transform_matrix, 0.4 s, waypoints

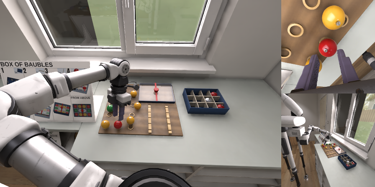R 542 214 78, -40 -2 -92, -45 -87 21, 33. Base. Head 16 45. Camera 248 22 559, 68 19 -71, 28 -96 0
matrix: 0.801 -0.449 -0.396 0.542 -0.495 -0.869 -0.018 0.214 -0.336 0.210 -0.918 0.078; gripper: 0.033
base: 0.000 0.000 0.000
head: 0.279 0.787

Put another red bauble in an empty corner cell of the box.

matrix: 0.714 -0.393 -0.580 0.554 -0.505 -0.862 -0.038 0.215 -0.485 0.320 -0.814 0.076; gripper: 0.028
head: 0.285 0.786
